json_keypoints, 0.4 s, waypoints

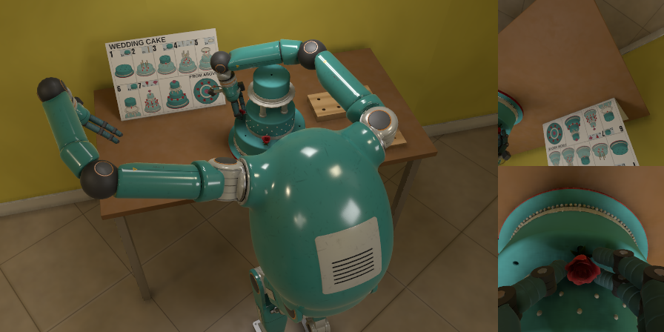R 525 28 853, -9 -23 -97, 93 -35 0, 23, tips 0 -21 145, 12 19 147, -12 19 146. L 450 540 1026, 25 -24 -94, 69 72 0, 126, tips 0 102 126, 12 -101 129, -12 -102 128. Base. Camera -726 485 2104, 61 -24 -76, -37 -93 0
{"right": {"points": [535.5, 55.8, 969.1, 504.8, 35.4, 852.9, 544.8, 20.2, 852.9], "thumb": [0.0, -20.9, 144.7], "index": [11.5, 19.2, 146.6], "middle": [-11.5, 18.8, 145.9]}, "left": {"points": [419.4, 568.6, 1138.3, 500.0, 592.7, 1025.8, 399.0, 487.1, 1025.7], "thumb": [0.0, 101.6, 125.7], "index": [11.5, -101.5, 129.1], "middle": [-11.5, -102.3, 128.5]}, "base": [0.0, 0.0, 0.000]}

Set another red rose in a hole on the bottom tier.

{"right": {"points": [535.5, 56.1, 959.3, 511.7, 33.2, 843.1, 538.0, 23.3, 843.1], "thumb": [0.0, -14.1, 142.6], "index": [11.5, 12.6, 144.7], "middle": [-11.5, 14.9, 144.8]}, "left": {"points": [419.2, 568.4, 1138.3, 499.8, 592.5, 1025.8, 398.8, 486.9, 1025.7], "thumb": [0.0, 101.9, 125.1], "index": [11.5, -102.8, 128.9]}, "base": [0.5, 0.0, 0.000]}
